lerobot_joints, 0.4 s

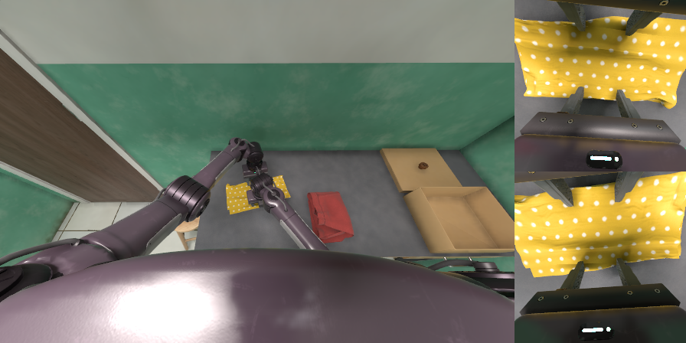R joints 3 -1 -34 83 2 -82 20, 420 -13 22, 6 1 -100, 20 -98 0, 61. L joints 44 -8 -31 27 -53 -65 -93, 529 9 22, -10 -2 -99, -19 98 0, 61. Torso joints 855. Base. Head 0 58. Camera 125 0 771, 53 0 -85, 0 -100 0
{"right_j1.pos": 3.3, "right_j2.pos": -0.5, "right_j3.pos": -34.0, "right_j4.pos": 82.9, "right_j5.pos": 2.5, "right_j6.pos": -82.4, "right_j7.pos": 20.3, "right_grip.pos": 55, "left_j1.pos": 44.1, "left_j2.pos": -7.9, "left_j3.pos": -30.5, "left_j4.pos": 27.4, "left_j5.pos": -52.7, "left_j6.pos": -65.5, "left_j7.pos": -92.8, "left_grip.pos": 55, "t1.pos": 855.1, "forward.pos": 0.0, "left.pos": 0.0, "turn_left.pos": 0.0, "pan.pos": 0.0, "tilt.pos": 58.0}

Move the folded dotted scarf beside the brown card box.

{"right_j1.pos": 3.6, "right_j2.pos": -0.7, "right_j3.pos": -34.0, "right_j4.pos": 81.2, "right_j5.pos": 2.5, "right_j6.pos": -81.0, "right_j7.pos": 20.3, "right_grip.pos": 54, "left_j1.pos": 44.8, "left_j2.pos": -8.5, "left_j3.pos": -31.1, "left_j4.pos": 24.8, "left_j5.pos": -50.3, "left_j6.pos": -64.0, "left_j7.pos": -95.0, "left_grip.pos": 51, "t1.pos": 854.9, "forward.pos": 0.0, "left.pos": 0.0, "turn_left.pos": 0.0, "pan.pos": 0.0, "tilt.pos": 58.0}
